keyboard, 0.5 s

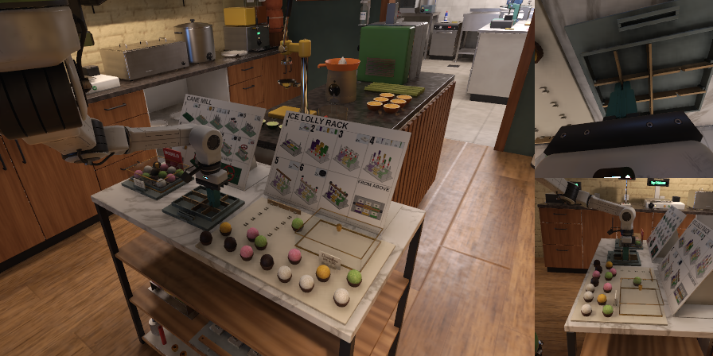R -196 603 957, 0 100 0, -83 0 56, 2. Base. Camera 1450, -2 47 88, 100 4 0

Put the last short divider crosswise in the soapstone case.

> a1 r7 s1 z10
